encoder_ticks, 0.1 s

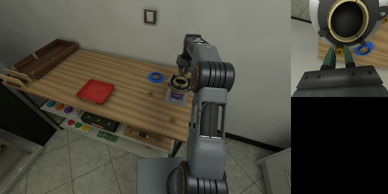R joints 9 43 63 0 73 -13, 630 -88 161, 2 0 -100, -7 100 0, 25. Torso joints 477. Base. Head -2 50. Camera 17 163 661, 64 -2 -77, -4 -100 0
2148,2536,2765,2050,2877,1901,25,477,0,0,2048,2025,2617

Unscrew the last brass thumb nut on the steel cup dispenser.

2145,2536,2765,2045,2878,1910,12,477,0,0,2048,2027,2617
